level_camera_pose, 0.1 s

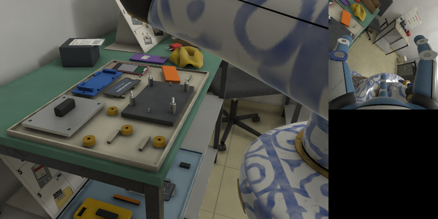R 98 102 463, 41 33 85, 90 -32 -31, 142, tips 0 -82 147, 71 41 147, -71 41 147. Base. Camera 1208, 0 51 86, 100 1 0
R524525366541533585590468469142t500500500i500500500m500500500 B500500500

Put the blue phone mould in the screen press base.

R526528368548534580582451471142
